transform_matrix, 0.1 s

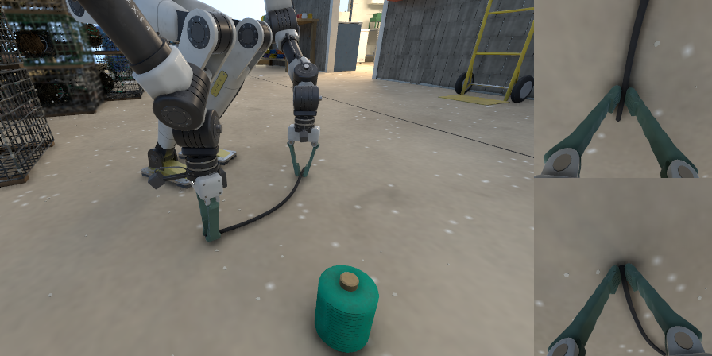R 328 -321 18, 0 0 -100, -82 57 0, 8. L 416 82 18, 0 0 -100, -99 -13 0, 8. Camera 658 -706 402, -38 81 -44, 91 42 -1
right matrix: -0.566 -0.825 -0.002 0.328 -0.825 0.566 0.001 -0.321 0.000 0.002 -1.000 0.018; gripper: 0.008
left matrix: 0.131 -0.991 -0.005 0.416 -0.991 -0.131 -0.001 0.082 0.000 0.005 -1.000 0.018; gripper: 0.008

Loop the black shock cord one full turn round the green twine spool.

right matrix: -0.803 -0.596 -0.002 0.333 -0.596 0.803 0.001 -0.279 0.000 0.002 -1.000 0.020; gripper: 0.000
left matrix: 0.359 -0.933 0.007 0.426 -0.933 -0.359 0.002 0.094 0.001 -0.008 -1.000 0.022; gripper: 0.000
